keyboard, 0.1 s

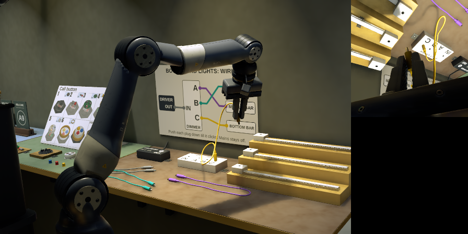R 180 271 1312, -9 93 36, -97 -1 -23, 10. Base. Camera 497, -1 20 98, 100 7 0

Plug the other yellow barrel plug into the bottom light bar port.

> f17 w1 i4 e1 j1 x10
